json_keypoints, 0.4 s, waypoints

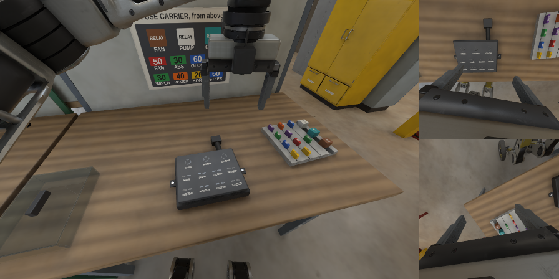R 296 -426 265, 0 0 -100, 0 100 0, 110. L 402 -37 261, 0 0 -100, 0 -100 0, 110. Base. Head 3 45. Camera 121 4 424, 70 3 -71, 5 -100 0
{"right": {"points": [296.7, -425.6, 385.5, 296.4, -490.8, 265.6, 296.3, -360.8, 265.4]}, "left": {"points": [402.2, -37.3, 380.8, 402.2, -102.5, 260.9, 402.1, 27.5, 260.7]}, "base": [0.0, 0.0, 0.000], "head": [0.047, 0.789]}

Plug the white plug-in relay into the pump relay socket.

{"right": {"points": [295.6, -425.7, 385.4, 295.7, -490.7, 265.4, 295.6, -360.7, 265.4]}, "left": {"points": [401.7, -38.0, 380.8, 401.8, -103.0, 260.8, 401.6, 27.0, 260.8]}, "base": [22.0, 1.4, 0.121]}
